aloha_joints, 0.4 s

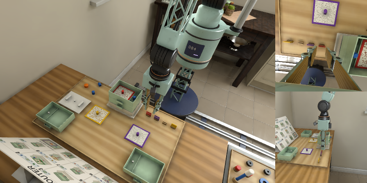R joints 4 51 108 0 21 -4, 772 -57 76, 0 0 -100, -1 -100 0, 37. Torso joints 259. Base. Camera 1316 78 784, -63 -26 -73, -47 88 9
[0.077, 0.897, 1.882, 0.004, 0.365, -0.074, 0.21, 0.259, 0.000, 0.000, 0.000]

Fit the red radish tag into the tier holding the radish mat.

[0.080, 0.926, 1.876, 0.005, 0.341, -0.094, 0.21, 0.259, 0.000, 0.000, 0.000]
